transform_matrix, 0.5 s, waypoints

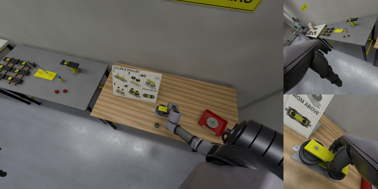R 280 -424 940, 0 0 -100, 52 -85 0, 35, tips 16 23 124, 23 74 125, 5 73 125, -12 43 56, -28 40 51. L 592 425 1312, 0 0 -100, -100 0 0, 96, tips 15 12 123, 26 -105 124, 5 -106 125, -16 -106 122, -40 -102 103. Base. Camera 205 -43 1883, 32 -30 -90, -69 -73 0
right matrix: 0.853 0.521 0.000 0.280 0.521 -0.853 0.002 -0.424 0.001 -0.001 -1.000 0.940; gripper: 0.035; thumb: 0.016 0.023 0.124; index: 0.023 0.074 0.125; middle: 0.005 0.073 0.125; ring: -0.012 0.043 0.056; little: -0.028 0.040 0.051
left matrix: 0.001 -1.000 0.000 0.592 -1.000 -0.001 0.001 0.425 -0.001 0.000 -1.000 1.312; gripper: 0.096; thumb: 0.015 0.012 0.123; index: 0.026 -0.105 0.124; middle: 0.005 -0.106 0.125; ring: -0.016 -0.106 0.122; little: -0.040 -0.102 0.103
base: 0.000 0.000 0.000

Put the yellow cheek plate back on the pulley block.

right matrix: 0.854 0.520 0.001 0.280 0.520 -0.854 0.003 -0.423 0.002 -0.002 -1.000 0.937; gripper: 0.039; thumb: 0.016 0.022 0.124; index: 0.023 0.076 0.125; middle: 0.005 0.076 0.125; little: -0.028 0.041 0.051
left matrix: 0.001 -1.000 0.000 0.592 -1.000 -0.001 0.000 0.425 0.000 0.000 -1.000 1.312
